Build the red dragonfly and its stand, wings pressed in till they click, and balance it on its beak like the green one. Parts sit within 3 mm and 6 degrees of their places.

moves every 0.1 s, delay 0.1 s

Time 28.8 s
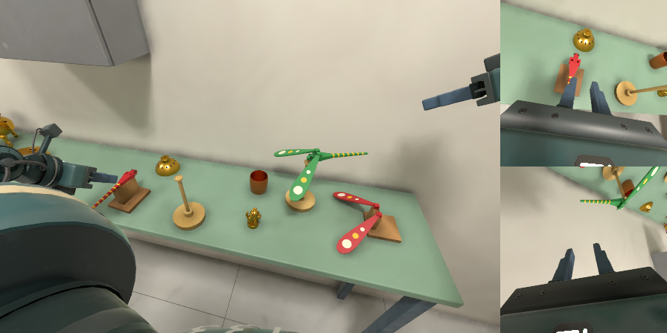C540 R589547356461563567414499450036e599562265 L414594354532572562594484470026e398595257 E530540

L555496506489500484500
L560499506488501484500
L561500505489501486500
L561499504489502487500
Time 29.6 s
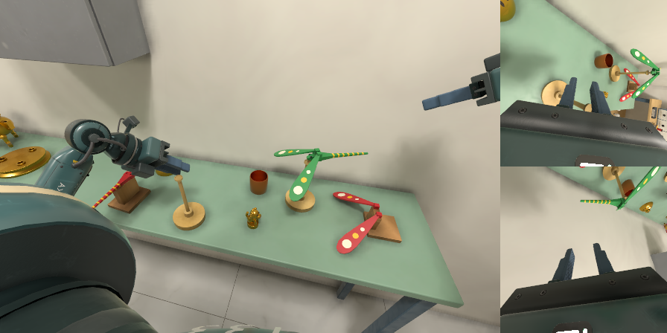C540 R589547356461563567414499450036e599562265 L463592358561570536579443478026e400593281 E530540

L560493498491504492500
L559491497492505494500e517496538
L558490495492506495500e522497539
L559488493492506495500e528498539
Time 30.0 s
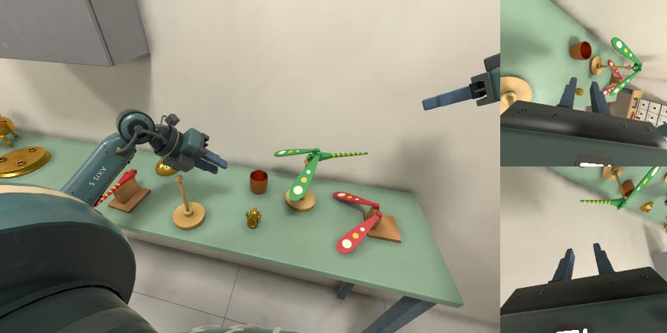C540 R589546356461563567414499450036e599562265 L488589357569569522572433481026e406591297 E530540

L559488491492506496500e534499537
L559486490492506497500e541500535
L558485488493506498500e546500533
L557485486494507499500e549499530
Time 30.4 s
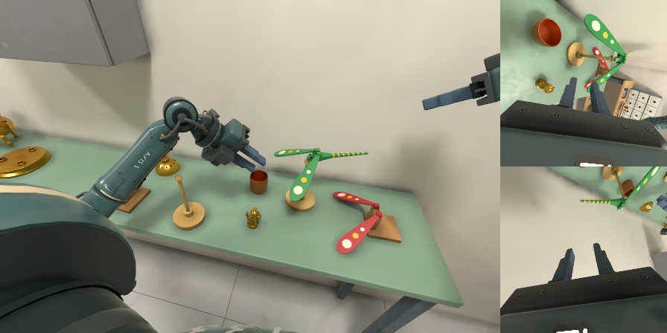C540 R589547356461563567414499450036e599562265 L511584353573568508568429483026e422591312 E530540

L556484484494507501500e552496528
L555483483495507502500
L553483480496507503500
L552484478497507504500
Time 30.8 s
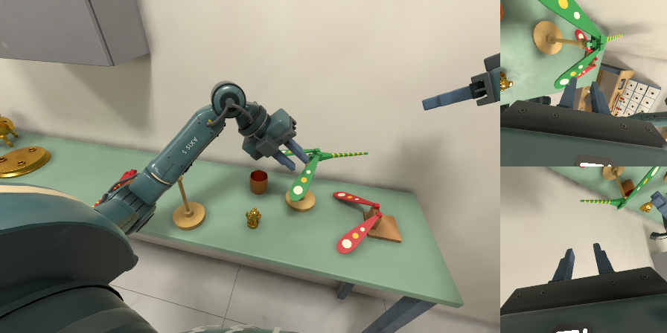C540 R589547356461563567414499450036e599562265 L534577346571570495568429481026e443588323 E530540

L550484477498506506500
L550484475499506507500
L548485474501506509500
L546487472503505511500e557473503
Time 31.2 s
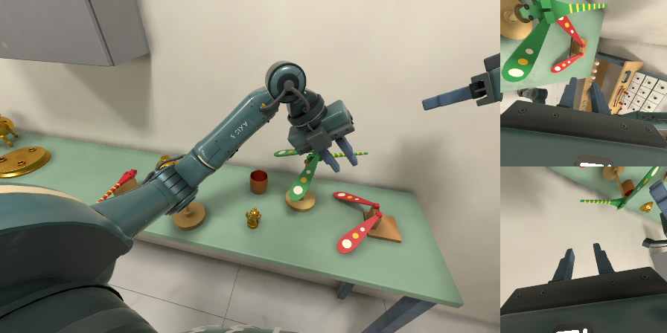C540 R589547356461563567414499450036e599562265 L555571336563577488573436476026e466578329 E530540

L543490472506503513500
L539494473509502514500e548465498
L533498478513501514500e539461498
L526502484514499513500e533465495
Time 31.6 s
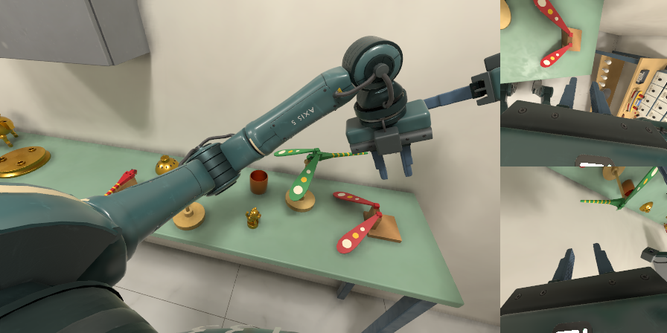C540 R589546356461563567414499450036e599562265 L570568326548588494582453468026e483568329 E530540

L520506491515497512500e525467495
L515509497516495510500e520472495
L511511502517494509500
L509513505518494507500
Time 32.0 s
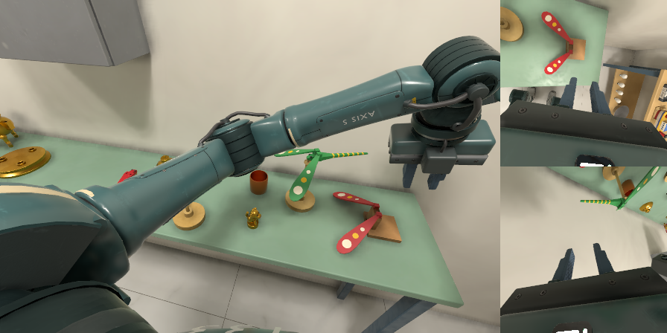C540 R589546356461563567414499450036e599562265 L579572323529594520591479465026e496552326 E530540

L507516509518494506500
L505519512518493505500e509493494
L503525515518493504500e506494496
L502529516518494502500e505501496
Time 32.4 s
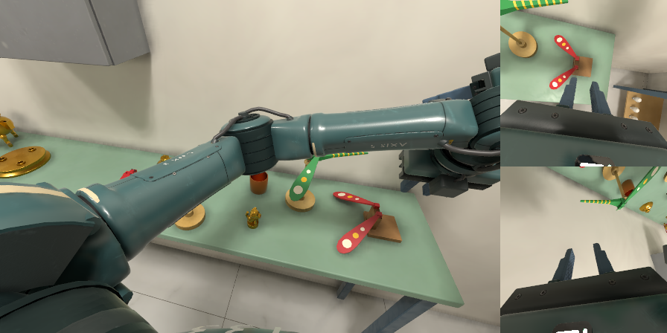C540 R589546356461563567414499450036e599562265 L581580328519587546596495471026e501549323 E530540

L501536514514495501500e505511495
L501537510509497500500e502510497
L501532506505498500500e502503498
L500522503502499500500
